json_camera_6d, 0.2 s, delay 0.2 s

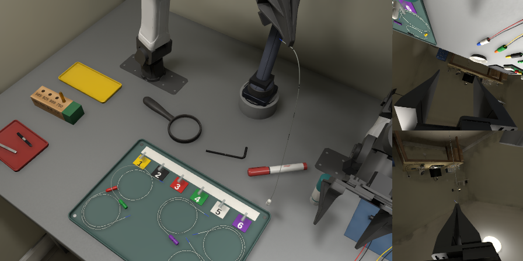R 116 -117 479, 16 88 -44, 99 -13 10, 0. L 245 173 663, -49 87 2, 85 49 -19, 75. Camera 764, -1 -60 -80
{"right": {"position": [0.116, -0.117, 0.479], "rotation": [-0.027, 0.454, 0.891, 0.986, -0.133, 0.098], "gripper": 0.000}, "left": {"position": [0.245, 0.173, 0.663], "rotation": [0.176, 0.079, 0.981, 0.853, 0.486, -0.192], "gripper": 0.075}}

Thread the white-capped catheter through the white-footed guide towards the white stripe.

{"right": {"position": [0.131, -0.099, 0.499], "rotation": [-0.037, 0.429, 0.903, 0.986, -0.133, 0.103], "gripper": 0.001}, "left": {"position": [0.245, 0.173, 0.663], "rotation": [0.176, 0.079, 0.981, 0.852, 0.486, -0.192], "gripper": 0.075}}
